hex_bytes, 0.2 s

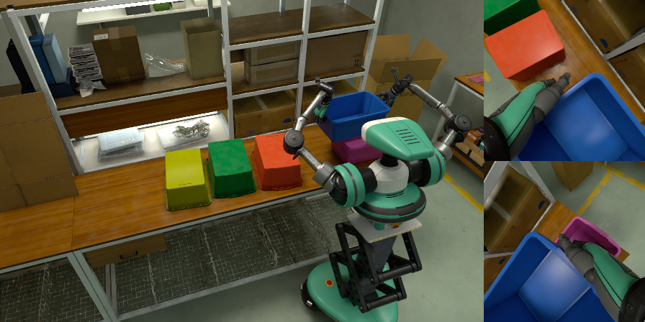R 692 1075 1707, -84 54 1, 47 72 50, 0, tips 63 96 80, 23 70 93, 5 75 98, -13 68 93, -31 61 86. L 433 1082 1635, 64 67 38, 71 -70 4, 0, tips 64 -96 80, 23 -74 98, 5 -78 104, -13 -73 99, -31 -61 86. Base. Camera 1401, -2 65 76, 100 3 0

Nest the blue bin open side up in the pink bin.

800800800800800800FFF800800800800800800800800800800800800800800800800800800800800800FFF800800800800800800800800800800800800800800800801657800
